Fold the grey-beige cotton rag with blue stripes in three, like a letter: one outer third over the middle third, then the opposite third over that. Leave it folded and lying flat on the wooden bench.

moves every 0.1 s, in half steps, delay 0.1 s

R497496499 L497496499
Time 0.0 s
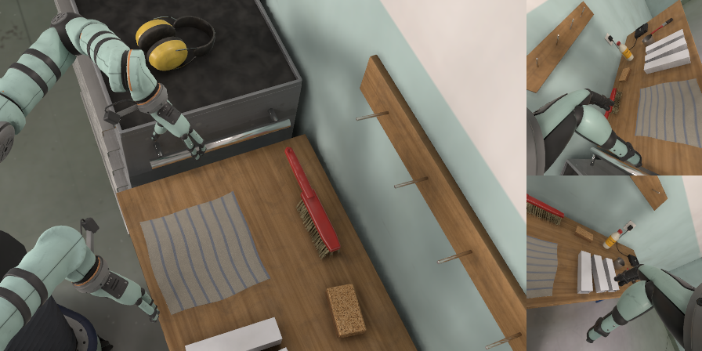C560 R459792347500600500593500462081t513490603i518589604m503590605e400728293 L474787429500600500407500538081t513510603i518411604m503411605e413776491

L497498499
R496490500e498492505
R496484500e494482507 Le496494502
R496478500e493476509 Le494490502
R496474500e493472509 L496498500e494488502
R497470497e492470507 Le493486503
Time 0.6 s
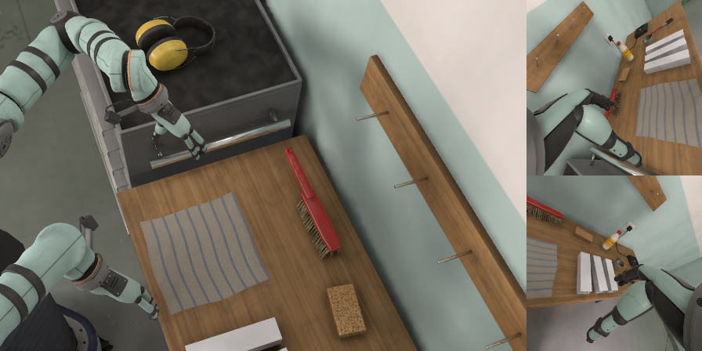C560 R459789347500600500593500462081t513490603i518589604m503590605e399724294 L474787429500600500407500538081t513510603i518411604m503411605e412775491

R497466497e490466508 Le493484503
R497464499499500498500e491464510 Le492486501
R497460499e491460510 Le492484501
R497458499e491458510 Le492484501
R496458500e491460510 Le491486499
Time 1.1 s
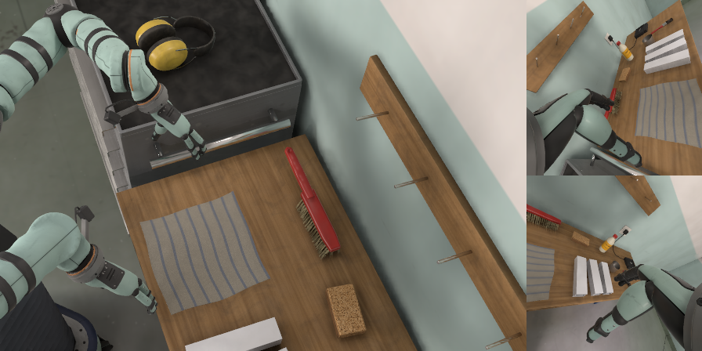C560 R458780347500600499593499462081t513490603i518589604m503590605e396714296 L474787429500600500408500538081t513510603i518411604m503411605e410770491

R497456499e491460510 Le491488499
R498456496e492460507 Le493490499
R497458497e492460507 Le492490497
R497460499e495460509 Le490490497
R497462499e495460509 Le490490496
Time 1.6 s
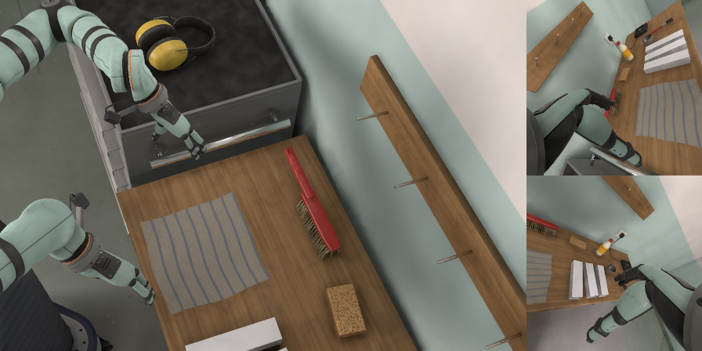C560 R458768347500600499593499462081t513490603i518589604m503590605e393702298 L474787429500600500407500538081t513510603i518411604m503411605e408767491

R497462499e497462508 Le491492495
R497468499e497468508 Le491494495
R497472499e499474507 L497496499e494494496
R498476496e498478505 L497494499e494496496
R498480496e498482505 Le497498497
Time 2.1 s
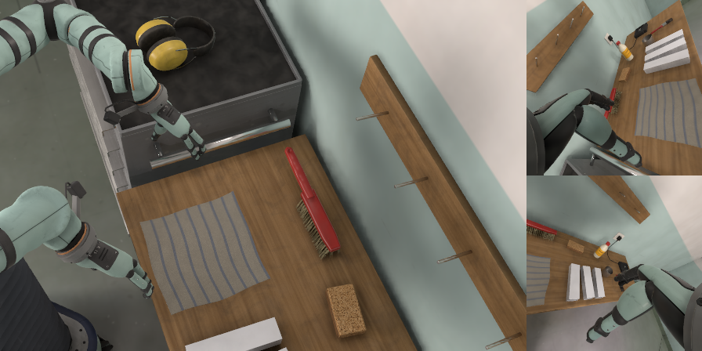C560 R458760347500600499593499462081t513490603i518589604m503590605e392692300 L474787429500600500407500538081t513510603i518411604m503411605e405764490

R497486499503500501500e498488505
Re500494504
R497494499500500500500
hold
hold
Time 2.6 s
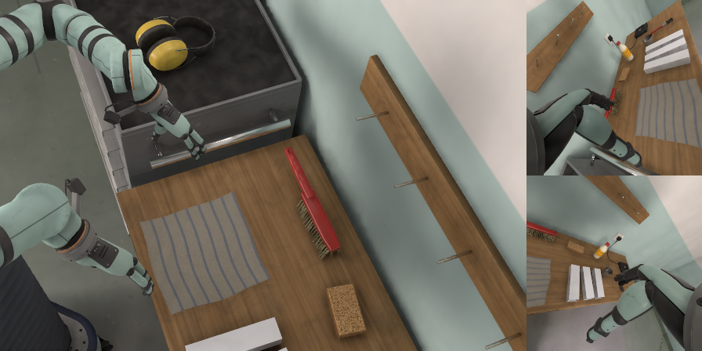C560 R459757347500600500593500462081t513490603i518589604m503590605e391689301 L474787429500600500407500538081t513510603i518411604m503411605e404763490

hold
L497496497
L496504495499496503500
L495520487497490508500
L493542473497480514500e520520481
L490564459497470520500e529532471
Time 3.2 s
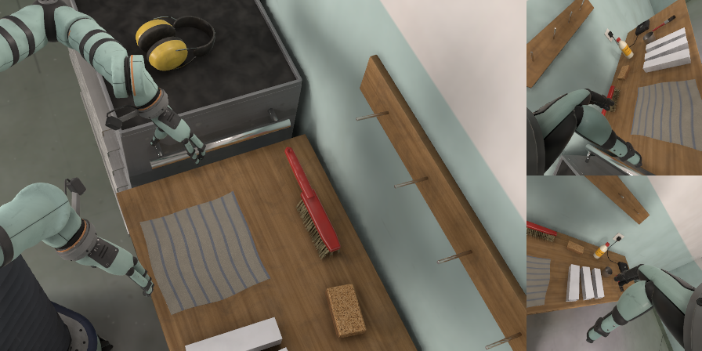C560 R459757347500600500593500462081t513490603i518589604m503590605e391689301 L474791427495600498406496533081t513510603i518411604m503411605e405764489

L485578448498464522500
L481586437500460522500
L477586427505456517500e549532446
R495496498 L473582422508456510500e553526440
L474572424510460498500e552522438
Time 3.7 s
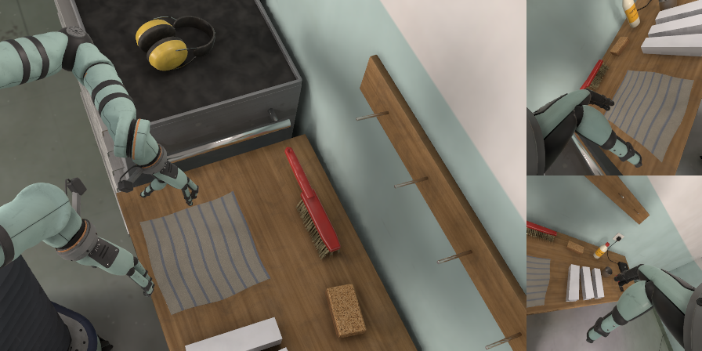C560 R459757347500600500593500462081t513490603i518589604m503590605e391689301 L470812412479598495402479500081t513510603i518411604m503411605e416773477

L476560430511464489500e550516437
L480544439510470483500e546508438
L482530449509476479500e538502444
L486520460506484478500e531500455
L491510471503490481500e523498467
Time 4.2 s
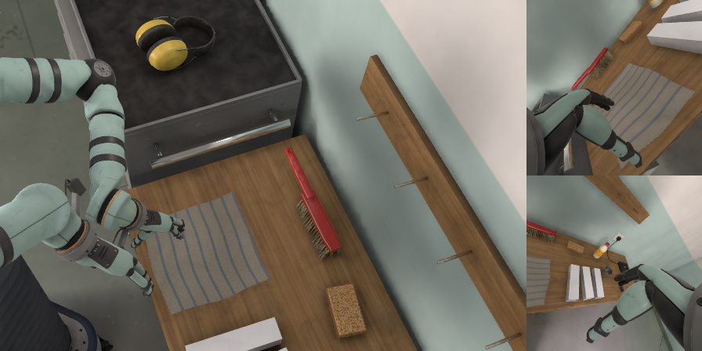C560 R459757347500600500593500462081t513490603i518589604m503590605e391689301 L464829394492600499406493466081t513510603i518411604m503411605e429777460

L494504485500494489500e512498482
L497498493e505498491
L497498497499500498500e501498497
hold
hold
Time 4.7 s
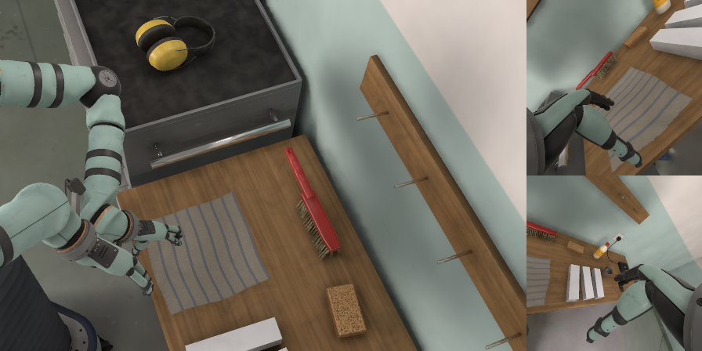C560 R459757347500600500593500462081t513490603i518589604m503590605e391689301 L464831391500600500407500463081t513510603i518411604m503411605e432777456

hold
hold
L497494499
L496492500
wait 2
L497510497t500499500i500501500m500501500
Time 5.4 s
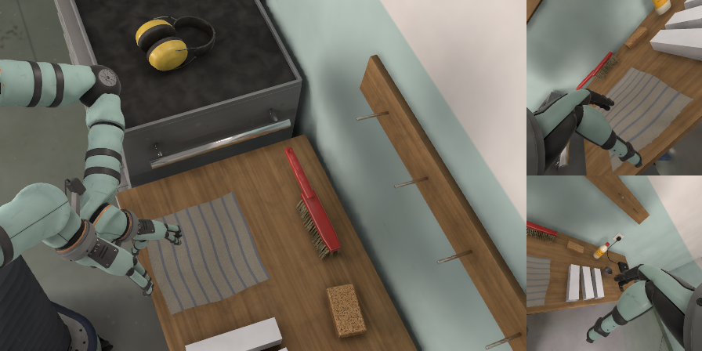C560 R459757347500600500593500462081t513490603i518589604m503590605e391689301 L464830391500600500407500463081t513510603i518411604m503411605e432776456

L498526494t500494501i500506501m500507500
L498530494t500489501i500511501m500512500
L498530494t500485501i500514501m500512500
L496530495t500487500i500512500m500512500
L497530497500498500500t500498500i500499500m500501500
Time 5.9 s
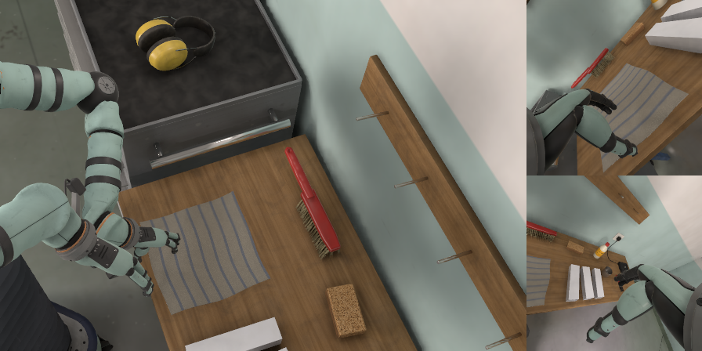C560 R459757347500600500593500462081t513490603i518589604m503590605e391689301 L464838390500600500407500463061t513497605i518424606m503423605e431779454

L498530496t500491500i500505500m500504500
L498528496t500497500i500502500
L497524497t500496500m500505500
L497522497i500499500m500501500
L497520497t500488499i500507500m500504500
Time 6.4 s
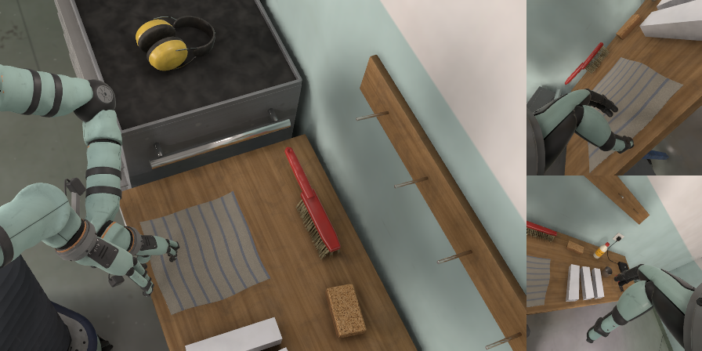C560 R459757347500600500593500462081t513490603i518589604m503590605e391689301 L464846389500600500407500462049t513491605i518429606m504429605e429783452

L497518499t500499500i500501500m500502500
L497514499t500496500i500503500m500503500e502500495
L497512499t500505500i500499500m500501500
L497506499t500504500
hold
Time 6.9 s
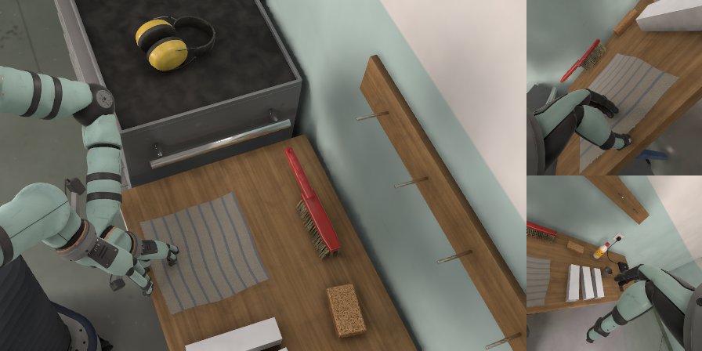C560 R459757347500600500593500462081t513490603i518589604m503590605e391689301 L464852389500600500407500462043t513487605i518432606m504432605e429784450

hold
hold
L497500499
L497504499
hold
hold
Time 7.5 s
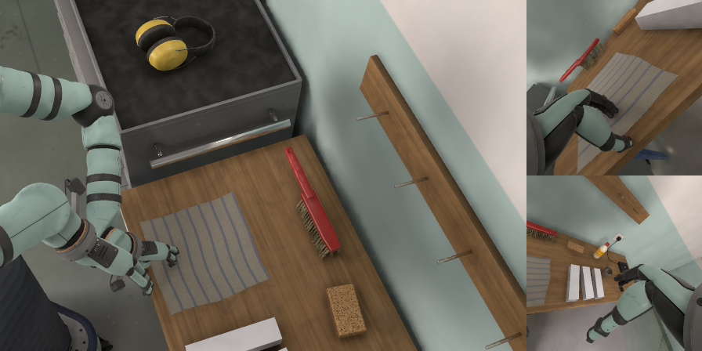C560 R459757347500600500593500462081t513490603i518589604m503590605e391689301 L464852389500600500407500462046t513490605i518432606m504432605e428785450

L497502499
L497506499i500500499m500499500
Lm500499500
hold
hold
L501502502t500495500i500505501m500504501
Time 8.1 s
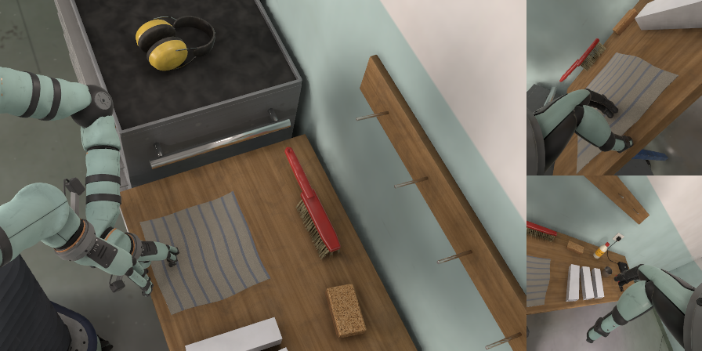C560 R458757347500600500593500462081t513490603i518589604m503590605e391689301 L464853389500600500407500462046t513490605i518431605m503431605e428785450

L503500501
L503500501i500505501m500504501
L503500501t500496500i500505500m500505500
L503500503t500496500i500506500m500505500
L503502503t500496500i500506500m500505500
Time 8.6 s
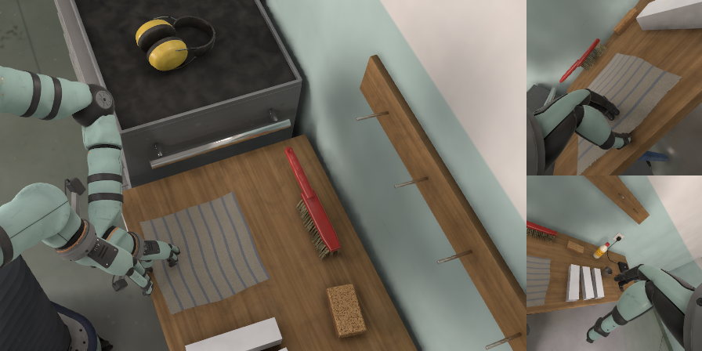C560 R459757347500600500593500462081t513490603i518589604m503590605e391689301 L465852390500600500407500462034t513484605i517437606m503438605e429785450

L503502501t500496500i500506500m500505500
L501500502t500496500i500506500m500505500
L501502502t500496500i500506500m500505500
L503502501t500495500i500507500m500505500
L503502501t500495500i500507500m500505500
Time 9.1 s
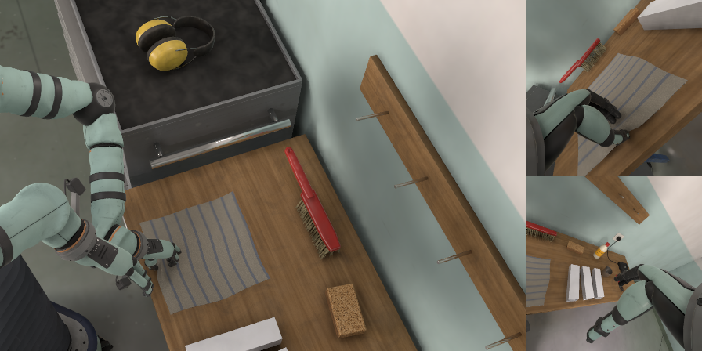C560 R459757347500600500593500462081t513490603i518589604m503590605e391689301 L467852390500600500407500462021t513479605i517445606m503445605e429784450

L503502501t500495500i500507500m500505500
L501502502t500495500i500507500m500505500
L500502500t500495500i500508499m500505500
L503502501t500495500i500508499m500505500
L503502501t499495500i500508498m500505500
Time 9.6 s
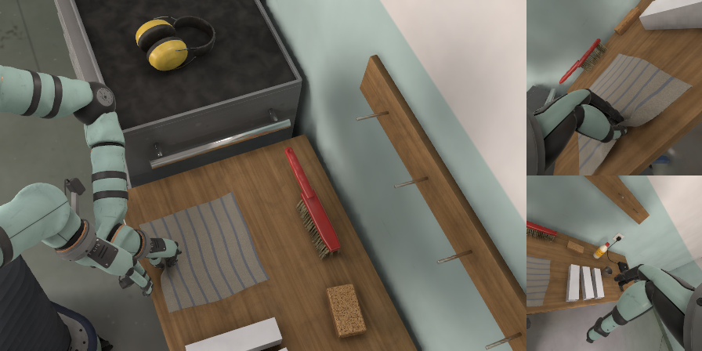C560 R459757347500600500593500462081t513490603i518589604m503590605e391689301 L468852391500600500407500462005t513471605i517455606m503453605e429783450

Lt499494500m500505500
L500502500t500498500m500505500
Lt500498499i500502500m500506500
Lt500490497i499505498m500502499
L498502501t501484496i499509497m500503498
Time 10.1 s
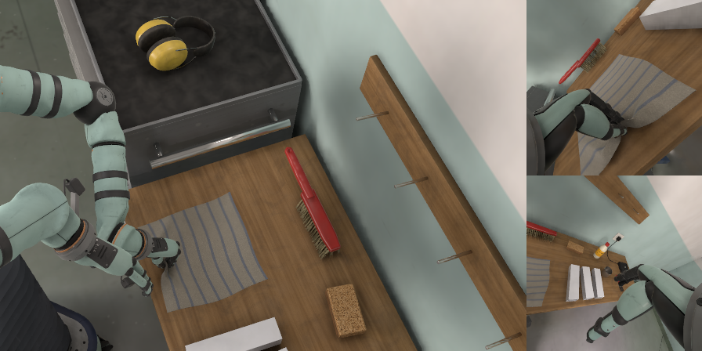C560 R458757347500600500593500462081t513490603i518589604m503590605e391689301 L469852391500600500407500462000t513472606i518458605m503460606e430783450

Lt502479493i499510496m501503497
hold
Li498511495
Lm500505498
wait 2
Lm500504498
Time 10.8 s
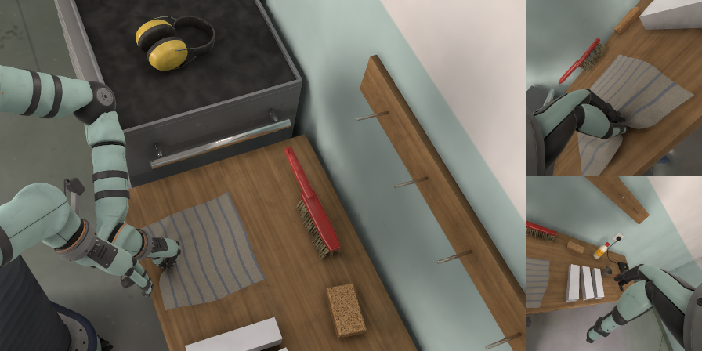C560 R459757347500600500593500462081t513490603i518589604m503590605e391689301 L469852391500600500407500462000t513469605i519458605m504460605e430783451

L500496500500500500500
L503478501498500505500
L508456503496500512500
L516442507493500520500e523456519
L522442511491500525500
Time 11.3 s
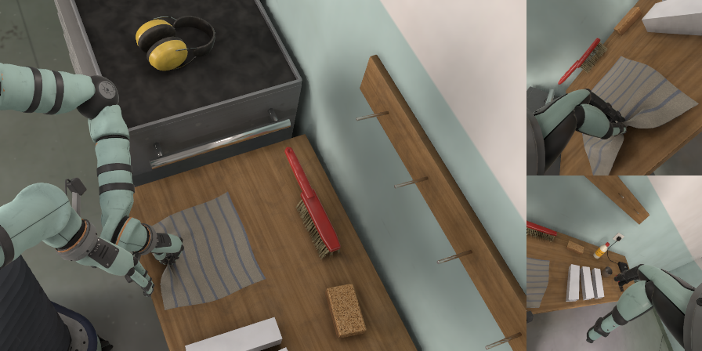C560 R459757347500600500593500462081t513490603i518589604m503590605e391689301 L470847392493600498408493462000t513469605i519458605m503460605e431780452

L531454513488500529500
L544470517486500529500
L554490521488500529500
L554510521489500526500
L542528518489500522500
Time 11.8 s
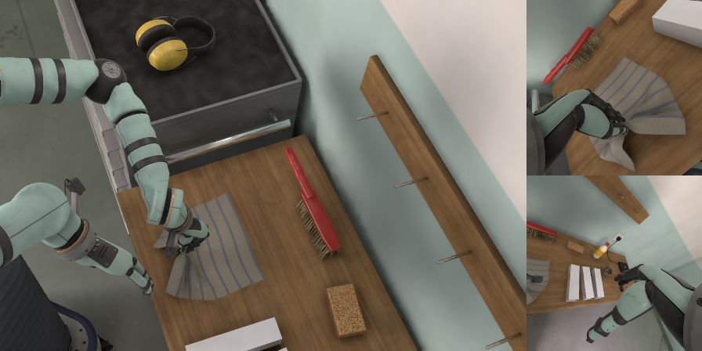C560 R459757347500600500593500462081t513490603i518589604m503590605e391689301 L480839395469594488413467465000t513469605i519458605m503460605e436770455

L530534511493500516500
L518532508496500510500
L509524505498500505500
L503512503
hold
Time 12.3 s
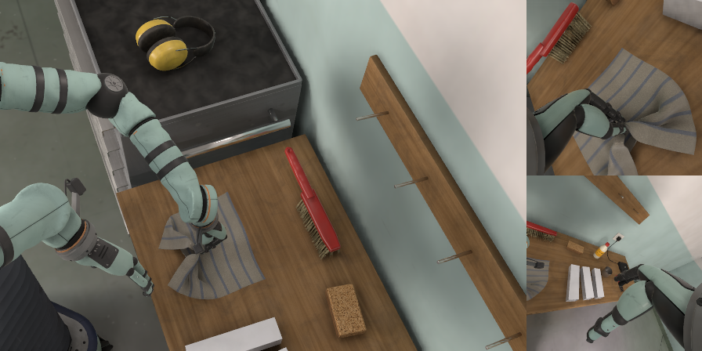C560 R459757347500600500593500462081t513490603i518589604m503590605e391689301 L488848399455588482419452467000t513469605i519458605m503460605e437774449

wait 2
L496496500500500500500t501487495i498506497m500499499
Lt500503499i500490501m500486501
L497496499t500517500i500477501m500476502
Lt500522500i500476500m500475501
Li499482499m500484499
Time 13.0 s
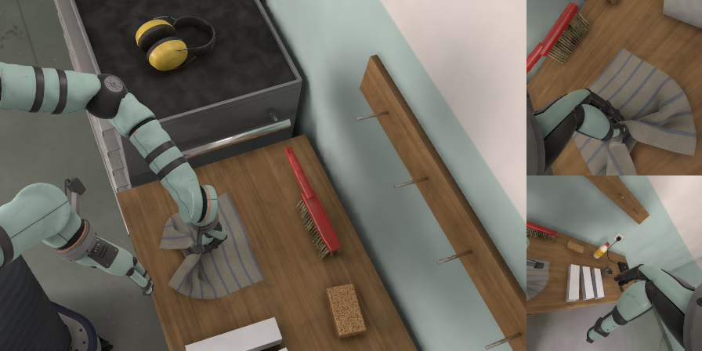C560 R459757347500600500593500462081t513490603i518589604m503590605e391689301 L488848399455588482419452467011t513472605i519449606m503448606e437774449

hold
hold
hold
hold
hold
L500496500
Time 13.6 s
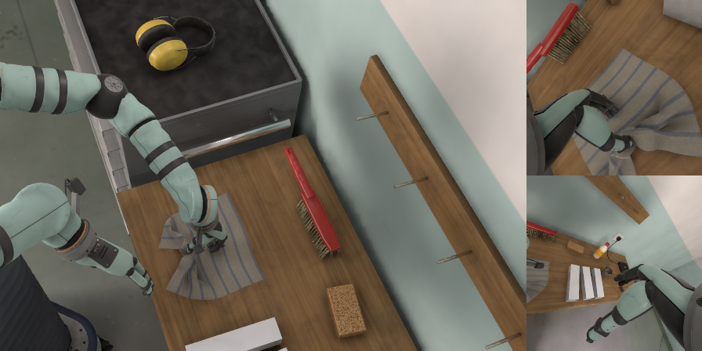C560 R459757347500600500593500462081t513490603i518589604m503590605e391689301 L488848399455588482419452467046t512490605i518431605m503432605e437774449

L503496501
L505494502
L506492504
L506486504
L505480502
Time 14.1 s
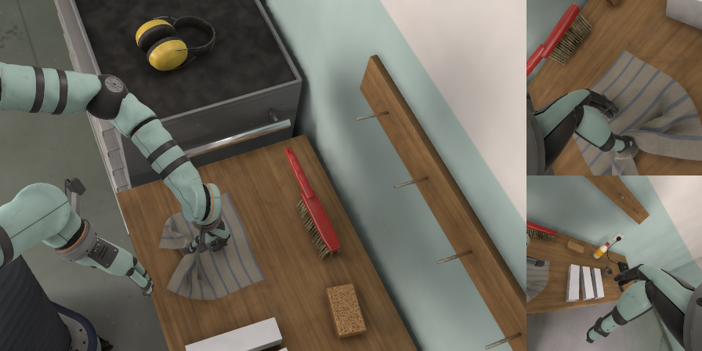C560 R459757347500600500593500462081t513490603i518589604m503590605e391689301 L490848400455588482419452467046t512490605i518431605m503432605e437774448

L499468498503502492500
L494454496505504481500
L484454487509506475500
L472464473510508472500
L461476457510508470500
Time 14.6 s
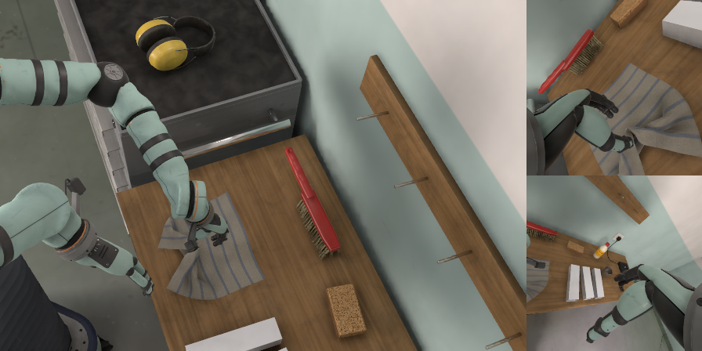C560 R459757347500600500593500462081t513490603i518589604m503590605e391689301 L489839398469594488411466468046t512490605i518431605m503432605e437770453

L453488448510508470500
L452494444510508472500
L454494445509508475500
L459494452508506477500
L465496460507504480500
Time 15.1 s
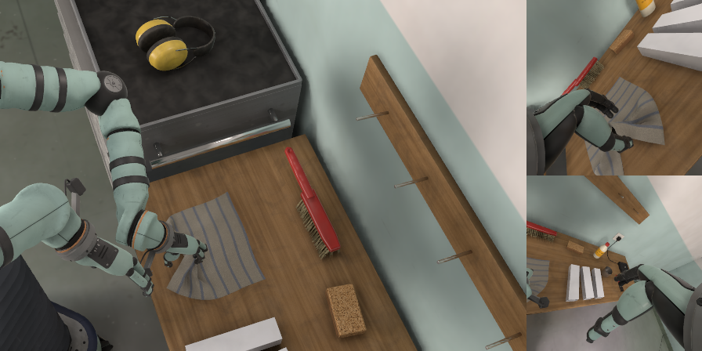C560 R459757347500600500593500462081t513490603i518589604m503590605e391689301 L479836386492600497404492473046t513490605i518431605m503432605e436774450

L476496473504504488500
hold
hold
hold
hold
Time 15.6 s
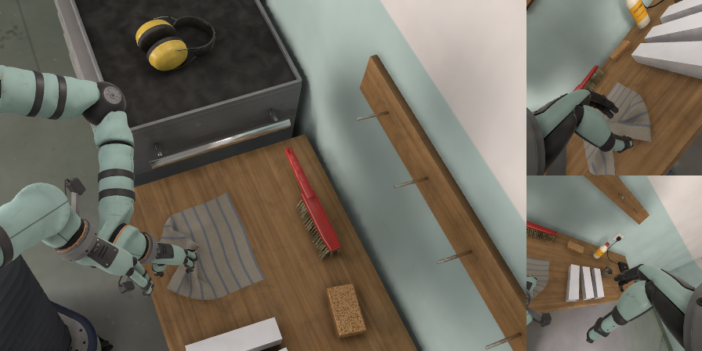C560 R459757347500600500593500462081t513490603i518589604m503590605e391689301 L474836380502600500403502475046t513490605i518431605m503432605e435778446

L497498499
L497498499
hold
L498498501
Le506494498
hold
L497504497
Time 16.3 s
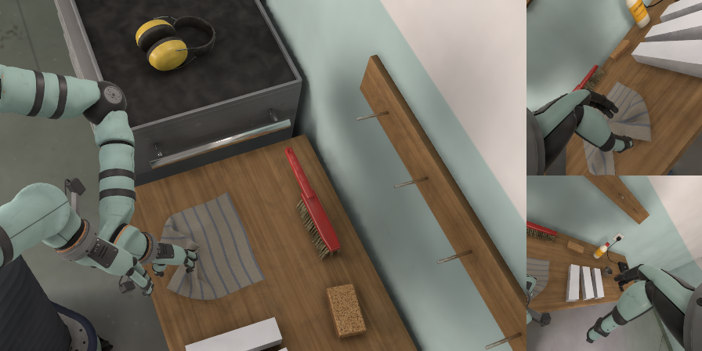C560 R459757347500600500593500462081t513490603i518589604m503590605e391689301 L474837381502600500403502475046t513490605i518431605m503432605e436777446

L494526491500496500500
L492544490500494500500
L492548490500494500500
L493542494
L495532498
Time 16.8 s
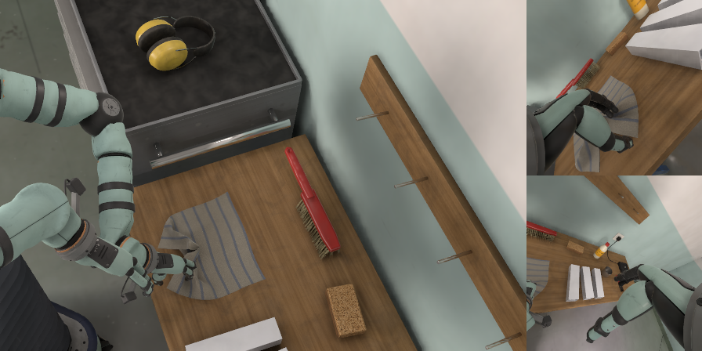C560 R459757347500600500593500462081t513490603i518589604m503590605e391689301 L474847379501600501404501471046t513490605i518431605m503432605e434781443

L497524499499500498500
L497520499
L497514499
L497506499
hold
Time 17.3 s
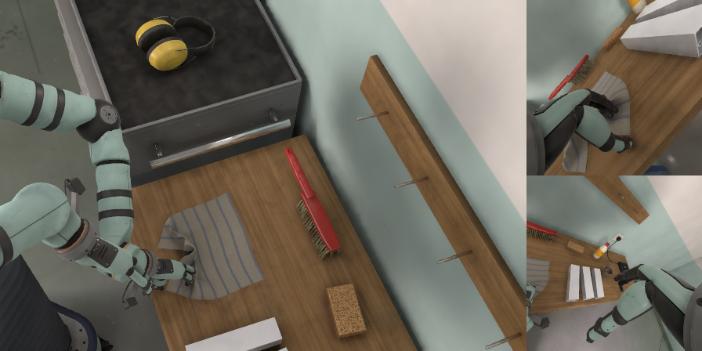C560 R459757347500600500593500462081t513490603i518589604m503590605e391689301 L473853379502600500404502471046t512490605i518431605m503432605e432784440

hold
L500502500t501498500i500501500m500501500
L503502501t501494500i500505500m500505500
L505502502t501494500e505494496
L505502502t501494500i500505500m500504500
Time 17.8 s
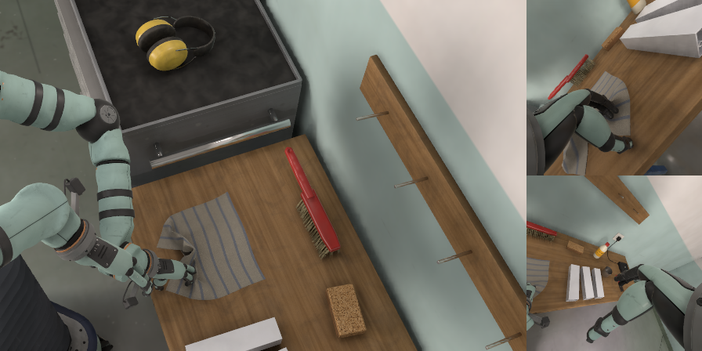C560 R459757347500600500593500462081t513490603i518589604m503590605e391689301 L474853379501600500404501471046t512491604i518432605m503433605e433784440

L505502502i500505500m500504500
L505502502i500505500m500504500
L505502502t500499500i500505500m500504500
L505502502i500505500m500504500
L505502502i500505500m500504500
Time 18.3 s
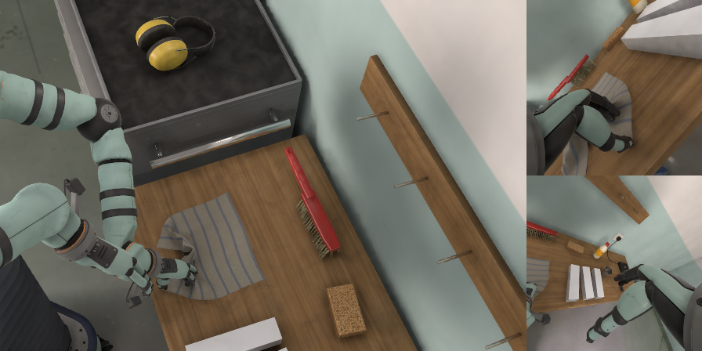C560 R459757347500600500593500462081t513490603i518589604m503590605e391689301 L476853379501600500404501471038t512490605i518440605m503440605e433783440

L503502503i500505500m500504500
L503502503t501498500i500505500m500504500
L503502503i500505500m500504500
L503502503i500505500m500504500
L503502503i500505500m500504500
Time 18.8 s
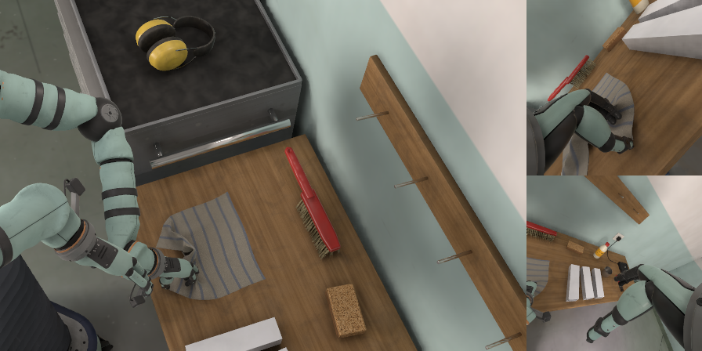C560 R459757347500600500593500462081t513490603i518589604m503590605e391689301 L477853380502600500404502471032t512491605i518447605m503447605e434783440

L503504503t500498500i500505500m500504500
L503504503i500505500m500504500
Li500505500m500504500
L501504502i500505500m500504500
L498504501i500505500m500504501
